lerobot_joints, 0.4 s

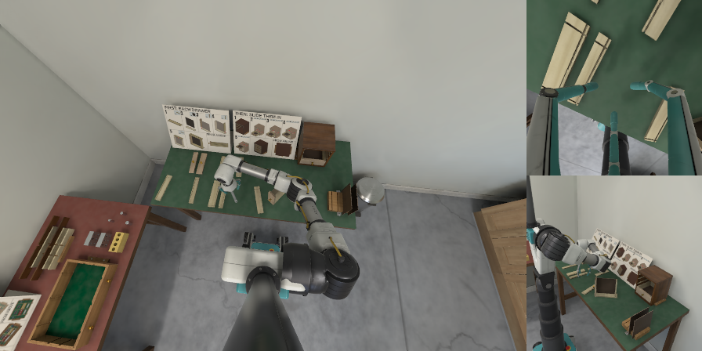R joints 55 -7 -81 72 -127 91 -14, 379 231 53, 0 -1 -100, 1 -100 1, 71, tips 0 -42 199, 36 21 199, -36 21 199. Torso joints 480. Base. Camera 36 5 1181, 40 5 -92, 12 -99 0
{"j1.pos": 55.4, "j2.pos": -7.2, "j3.pos": -81.2, "j4.pos": 72.3, "j5.pos": -126.7, "j6.pos": 91.3, "j7.pos": -13.8, "grip.pos": 41, "thumb_x.pos": 0.0, "thumb_y.pos": -42.3, "thumb_z.pos": 199.3, "index_x.pos": 36.3, "index_y.pos": 21.1, "index_z.pos": 199.3, "middle_x.pos": -36.4, "middle_y.pos": 20.8, "middle_z.pos": 199.4, "t1.pos": 479.8, "forward.pos": 0.0, "left.pos": 0.0, "turn_left.pos": 0.0}

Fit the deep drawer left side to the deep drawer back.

{"j1.pos": 54.6, "j2.pos": -8.3, "j3.pos": -81.7, "j4.pos": 70.8, "j5.pos": -127.8, "j6.pos": 90.1, "j7.pos": -12.4, "grip.pos": 41, "thumb_x.pos": 0.0, "thumb_y.pos": -42.7, "thumb_z.pos": 199.2, "index_x.pos": 36.4, "index_y.pos": 21.1, "index_z.pos": 199.2, "middle_x.pos": -36.5, "middle_y.pos": 20.8, "middle_z.pos": 199.3, "t1.pos": 479.8, "forward.pos": -0.1, "left.pos": 0.0, "turn_left.pos": 0.0}
